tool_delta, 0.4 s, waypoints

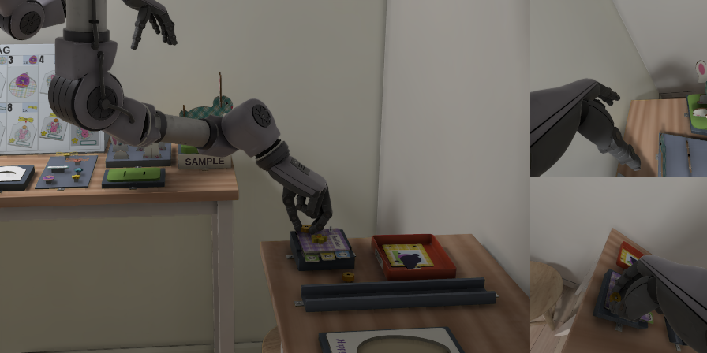R 76 560 1438, -1 100 1, 99 1 -12, 12, tips 15 34 124, 22 63 125, 5 60 125, -12 43 56, -28 40 51. L -287 327 2130, 0 100 0, -73 0 -68, 96, tips 15 12 123, 26 -105 124, 5 -106 125, -16 -106 122, -40 -102 103. Base. Camera 609, 0 31 95, 100 0 0

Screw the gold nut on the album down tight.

R501502500499500595488t500505499i500497499m500498499r500500500l500499501 L500500500 B500500500
